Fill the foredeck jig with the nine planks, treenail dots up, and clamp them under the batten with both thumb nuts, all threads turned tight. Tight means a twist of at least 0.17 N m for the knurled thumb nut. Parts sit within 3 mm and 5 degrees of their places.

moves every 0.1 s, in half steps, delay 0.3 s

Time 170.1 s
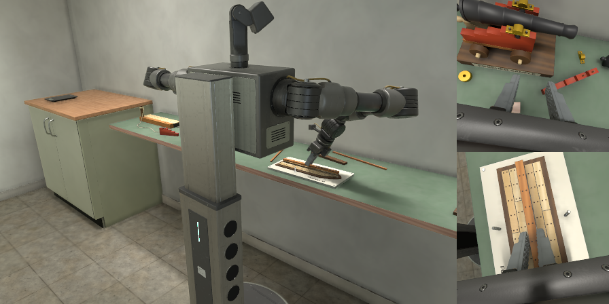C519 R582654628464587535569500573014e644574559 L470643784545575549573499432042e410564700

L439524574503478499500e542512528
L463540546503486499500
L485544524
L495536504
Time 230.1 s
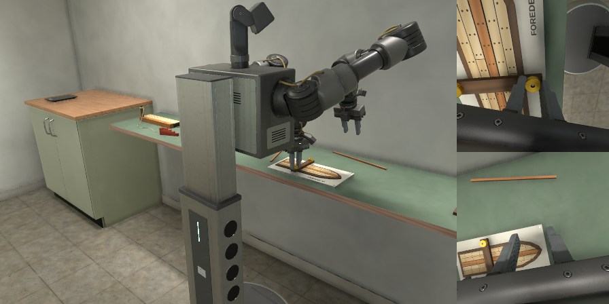C519 R623615614527592528572500431042e638522554 L566655621501600500405501469023e550552670

hold
L493500496499552502500
L492500498499592502500
L492500498499582502500
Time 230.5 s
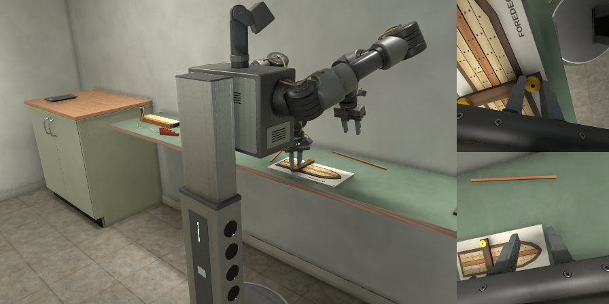C519 R622615614527592528572500431042e638522554 L566655621500600500403500476023e550552670

L492500498499540502500
hold
hold
hold
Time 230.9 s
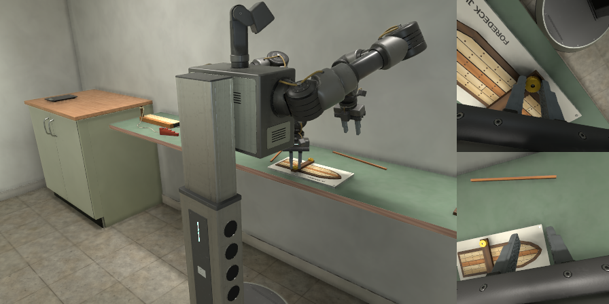C519 R623615613527592528572500431042e638522554 L566655621501600500402501518023e551550669

L492500498500552500500
L492500498502592501500
L492500498502582501500
L492500498499540502500
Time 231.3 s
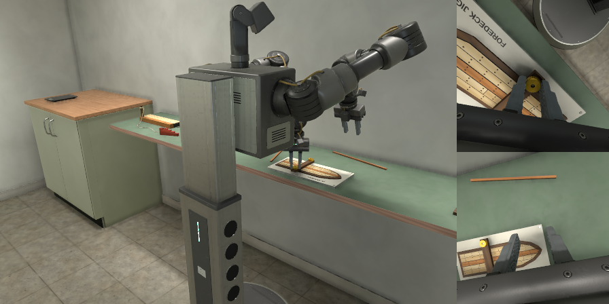C519 R623615614527592528572500431042e638522554 L566655621501600500404501528023e551550669

hold
hold
hold
L492500498501554503500
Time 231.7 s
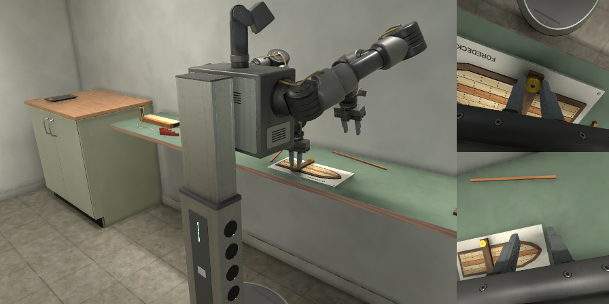C519 R623615614527592528572500431042e638522554 L566655621501600500419501559023e551548668

L492500498501594503500e504480484
L492500498501582503500
L492500498501540503500
hold
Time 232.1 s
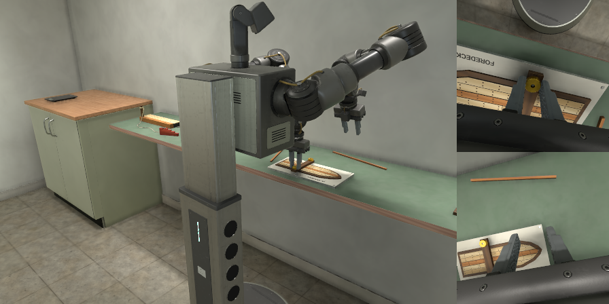C519 R622615614527592528572500431042e638523554 L566655621501600500446501584023e551547667

hold
hold
L492498498499492502510
L492498498499476502507
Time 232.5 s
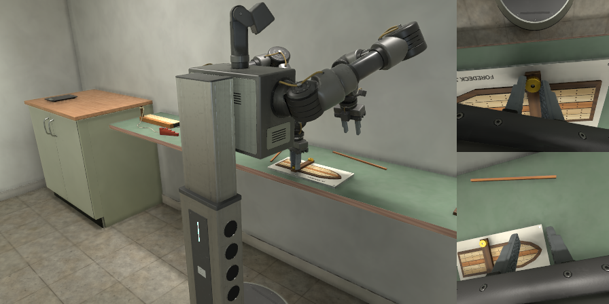C519 R622615614527592528572500431042e638523553 L566655621501600500453500588023e551546666

L492498498499444502500
L496498498500412500500
L500500500500394500500
L502502501500388500500
L502500501500388500500
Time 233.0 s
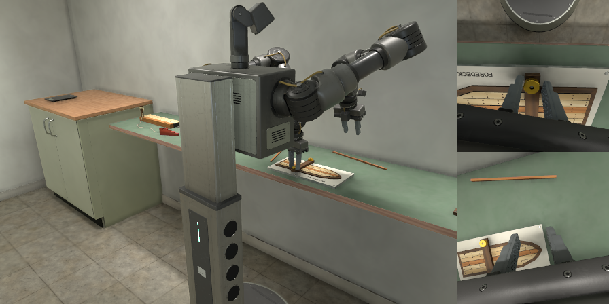C519 R622615613527592528572500431042e638523553 L565655621500600500426500568030e551548667

L499500502500388500500e497516510
L497500501500390500500
L497500501500390500500
L497500501499388502500
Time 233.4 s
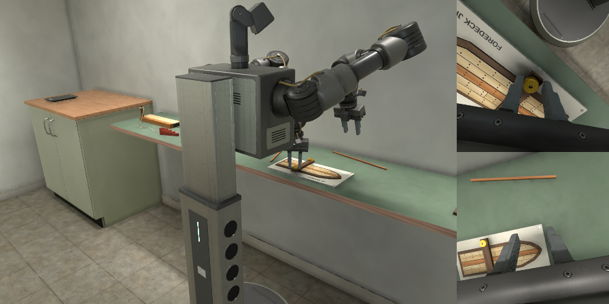C519 R622615613527592528572500431042e638523553 L565655621500600500400500508030e550552669

L496500503499396502484
L496500503502430501500e500506504
hold
L499500497500494500500
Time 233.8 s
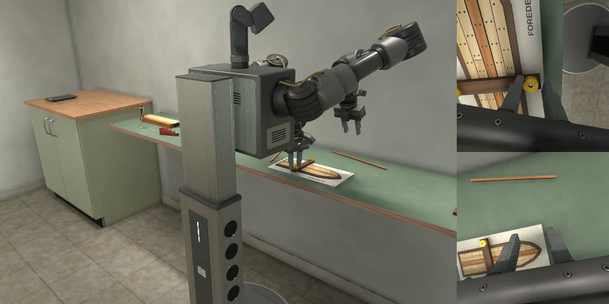C519 R622615613527592528572500431042e638523553 L566655621500600499427500432030e550555672

hold
hold
hold
hold
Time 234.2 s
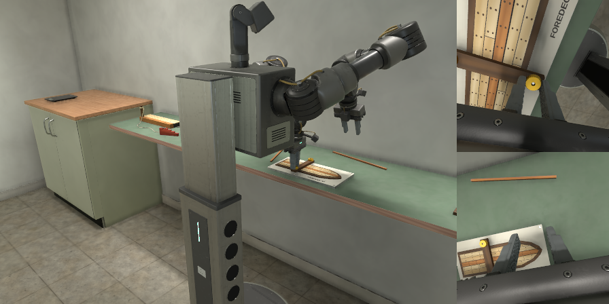C519 R622615614527592528572500431042e638522554 L566655622500600500437500422023e550555672

L498500492499550502500
L500500491499590502500
L499500490499582502500
L499500490498542499500
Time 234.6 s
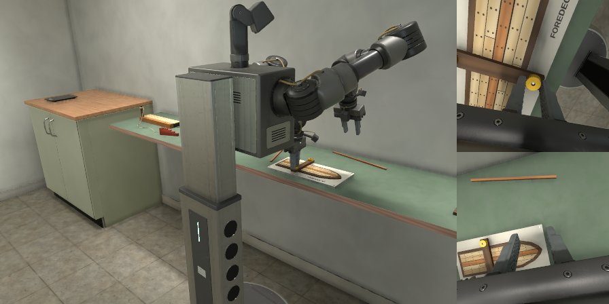C519 R622615614527592527572500431042e638522554 L566655622500600500431500427023e550555671

hold
L497500489497506501500
hold
hold
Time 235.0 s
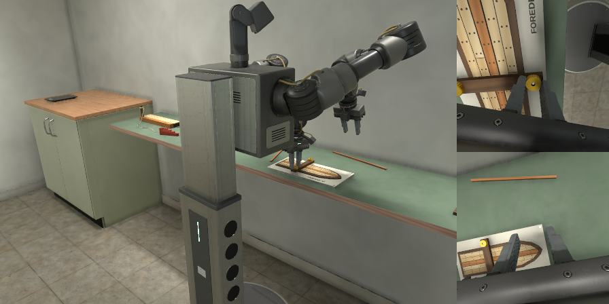C519 R622615614527592527572500431042e638522554 L566655622500600501411501455023e550553670

hold
L497502489497552501500
L498502487497592501500e504484489
L497502489497582501500
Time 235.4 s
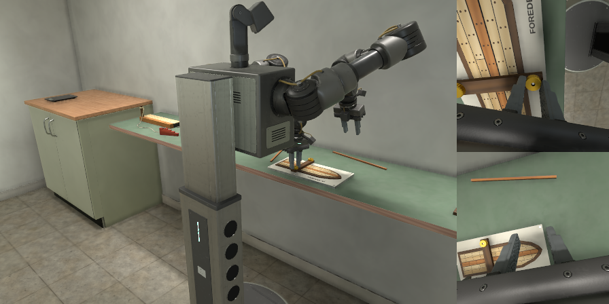C519 R622615614527592527572500431042e638522554 L566655622500600501410501457023e550553670

L495502493499540502500
hold
hold
L497502494
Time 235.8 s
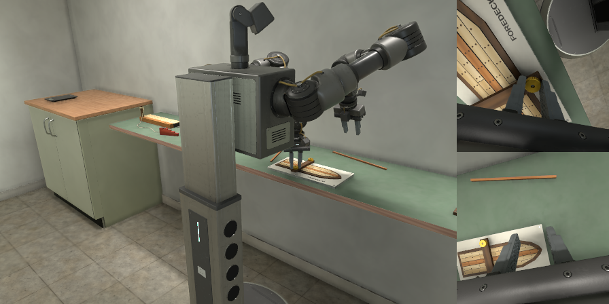C519 R622615613527592528572500431042e638523553 L566655621500600501400500497023e551551669

L497502494497504501519
hold
hold
hold
L500500500500502500500
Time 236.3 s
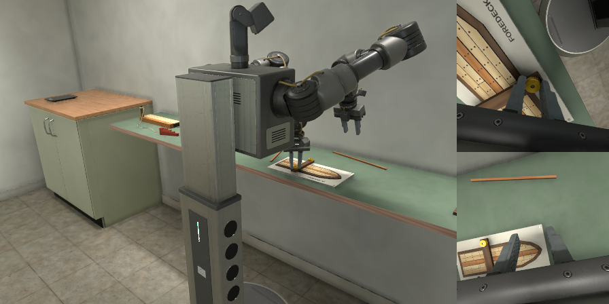C519 R622615614527592528572500431042e638523553 L566655621500600500400500498030e551551669

L500500500
L500488500
L500470500
L495452504500500500528
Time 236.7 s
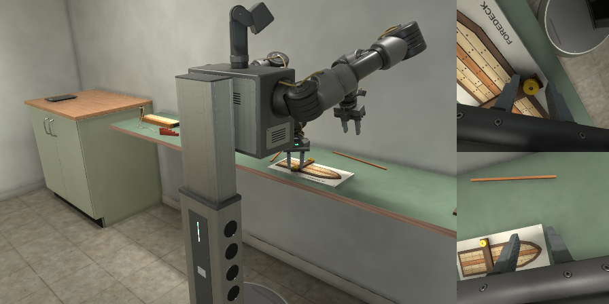C519 R622615614527592528572500431042e638523553 L566655620500600500400500499042e551551669

L489444512
L478438524
L465436538
L455434548
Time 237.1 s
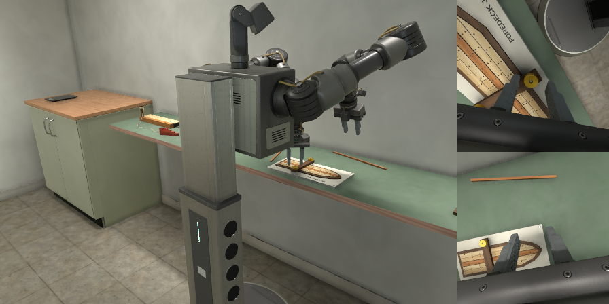C519 R622615613527592528572500431042e638523553 L565646622500600500400500499059e549545670

L452434554
L455440548
L465452538
L478468524e469466515
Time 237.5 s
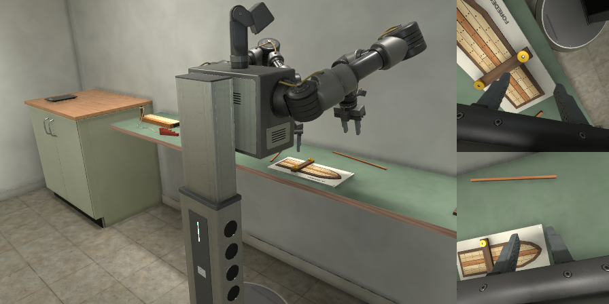C519 R622615614527592528572500431042e638523553 L557635630500600500400500499070e540534679

hold
hold
hold
L500500500
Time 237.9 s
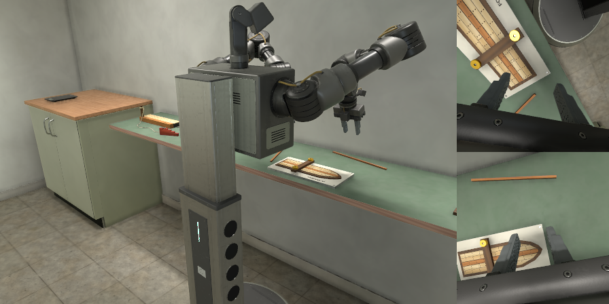C519 R622615614527592528572500431042e638523553 L552628635500600500400500499070e533527684

hold
hold
hold
hold
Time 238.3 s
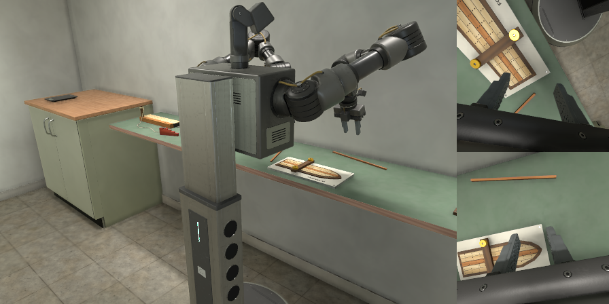C519 R622615614527592528572500431042e638523553 L552628635500600500400500499070e533527684

hold
hold
hold
hold
